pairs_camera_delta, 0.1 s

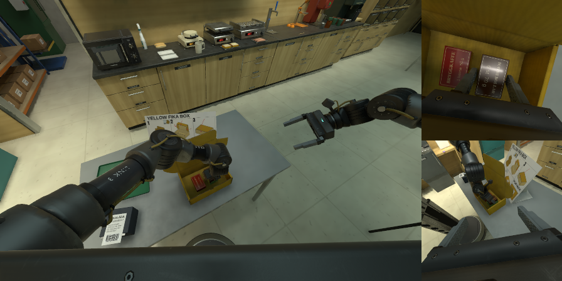R 329 -24 572, -83 34 44, -1 -80 60, 110. L 1 196 821, -17 36 92, 89 -35 30, 64. Base. Camera 806, 0 -64 -77

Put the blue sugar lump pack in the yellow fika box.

R: position x=+0 y=+0 z=+0 | L: position x=+0 y=-5 z=-7 rotation rx=+0.1 ry=+0.1 rz=-0.1 | base forward=+0 left=+0 turn_left=+0.0
